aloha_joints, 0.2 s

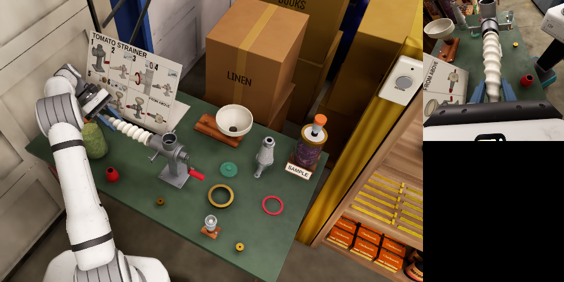R joints -25 54 69 -30 96 -34, 607 134 146, -30 -68 -67, -91 40 0, 34. Torso joints 489. Camera -137 -260 1111, 59 4 -81, 9 -100 2
[-0.436, 0.942, 1.200, -0.516, 1.680, -0.591, 0.31, 0.489]

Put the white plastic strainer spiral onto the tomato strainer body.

[-0.431, 0.928, 1.233, -0.526, 1.663, -0.592, 0.17, 0.489]
